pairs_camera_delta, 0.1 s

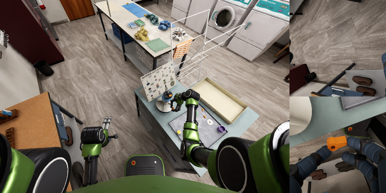R 237 100 930, -24 69 68, 35 71 -61, 17, tips 0 -18 145, 12 20 147, -12 12 145. L -233 214 721, -1 -12 99, 1 99 12, 126, tips 0 75 145, 12 -74 147, -12 -74 147. Base. Camera 1050, 0 -54 -84

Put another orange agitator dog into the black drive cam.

R: position x=-27 y=-73 z=-10 rotation rx=-0.1 ry=-0.2 rz=+0.2 grip=-15 thumb thumb_x=+0 thumb_y=+5 thumb_z=-2 index index_x=+0 index_y=-7 index_z=-2 middle middle_x=+0 middle_y=+0 middle_z=+0 | base forward=+0 left=+0 turn_left=+0.0
